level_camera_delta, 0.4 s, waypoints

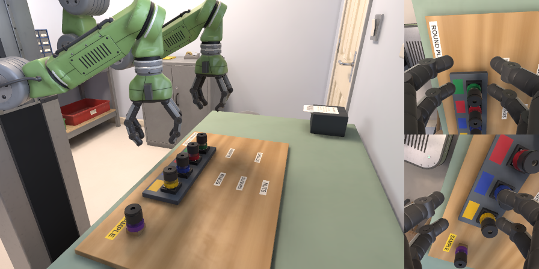R -116 245 553, 0 100 0, 100 0 7, 60, tips 18 -38 146, 18 38 147, -18 38 146, -18 -38 147. L 23 232 757, 0 100 0, 91 0 -42, 41, tips 19 28 146, 18 -29 147, -18 -28 147, -18 28 147. Base. Camera 374, -1 40 91, 100 2 0

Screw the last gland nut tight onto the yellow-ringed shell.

done
